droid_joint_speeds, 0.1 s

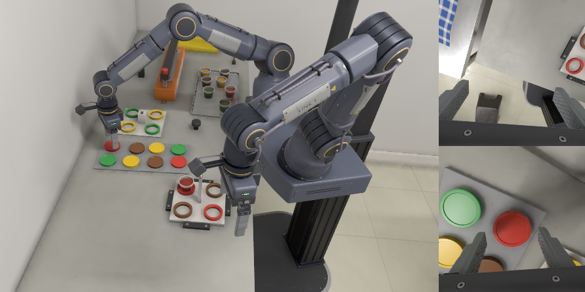R joints -6 68 -16 60 -7 53 -11, 621 -191 43, 0 0 -100, 27 -96 0, 66. L joints 10 5 -11 100 -19 69 -15, 372 399 301, 0 0 -100, 0 -100 0, 110. Torso joints 572. Base. Camera 587 934 962, -23 -73 -65, -97 24 8

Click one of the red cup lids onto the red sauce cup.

[0.03, 0.12, 0.00, 0.01, -0.01, -0.17, 0.01, 0.40, 0.00, 0.00, 0.00, 0.00, 0.00, 0.00, 0.00, 0.00, 0.000, 0.000, 0.000, 0.00]
